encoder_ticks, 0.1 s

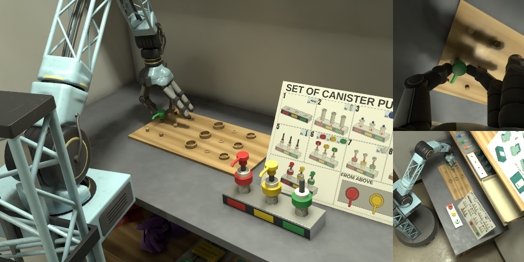R joints 0 39 11 101 -11 42 104, 730 89 912, -1 -1 -100, 5 -100 1, 24, tips 0 -23 175, 30 107 171, 0 24 177, -30 110 168. Torso joints 503. Camera -602 -660 1637, 80 37 -48, 37 -92 -10
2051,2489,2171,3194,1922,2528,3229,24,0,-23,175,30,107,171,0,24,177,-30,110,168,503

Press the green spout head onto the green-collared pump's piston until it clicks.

2077,2434,2175,3235,1935,2541,3202,9,0,0,166,30,109,170,0,-11,161,-30,103,172,503
